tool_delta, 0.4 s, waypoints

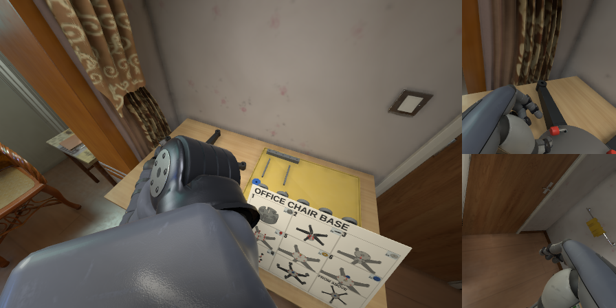R 490 238 -245, 0 100 0, 95 0 32, 96, tips 15 -12 123, 21 106 124, 4 106 125, -13 107 122, -28 104 102. L -288 646 595, 46 64 61, 80 0 -60, 19, tips 15 -23 125, 16 -70 126, 6 -44 74, -10 -40 66, -21 -39 59. Base. Head 72 48. Camera 736, 0 74 67, 100 0 0

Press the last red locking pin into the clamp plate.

R500500500 L500500503499500501494t500497500i499502500m500500500r499500500l500500501 B500500500
